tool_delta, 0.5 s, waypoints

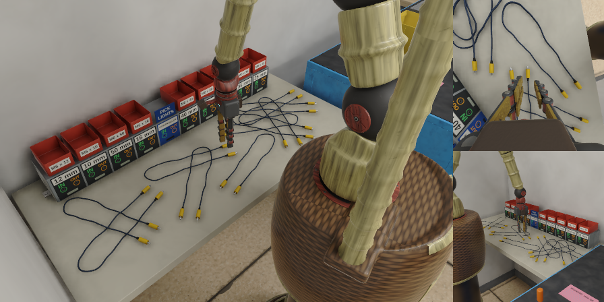R -9 799 932, 1 100 0, 38 0 -93, 27. Base. Camera 883, -1 68 74, 100 2 0

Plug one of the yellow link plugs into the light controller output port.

R499499537500500502500 B500500500
